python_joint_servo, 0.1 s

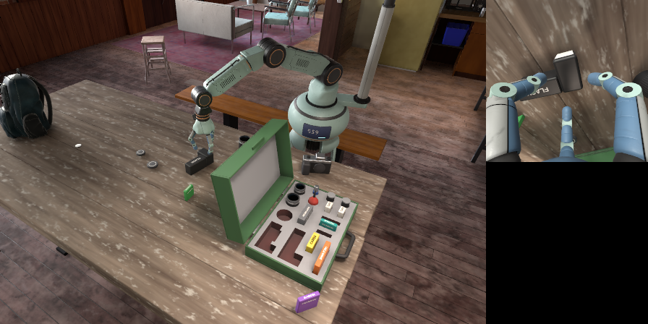R joints 49 57 58 7 60 -157, 417 -498 92, 0 0 -100, -27 96 0, 71, tips 0 -43 147, 38 22 147, -37 22 147. Torso joints 275. Base. Camera 1558 -65 921, -78 -17 -60, -23 97 1
arm.servo_j([0.850, 0.987, 1.016, 0.120, 1.050, -2.745])
arm.gripper.move(0.071)
arm.move_thumb(0.000, -0.043, 0.147)
arm.move_index(0.038, 0.022, 0.147)
arm.move_middle(-0.037, 0.022, 0.147)
torso.move(0.275)
base.move(0.000, 0.000, 0.000)

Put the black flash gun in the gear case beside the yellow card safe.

arm.servo_j([0.848, 0.993, 1.025, 0.120, 1.027, -2.744])
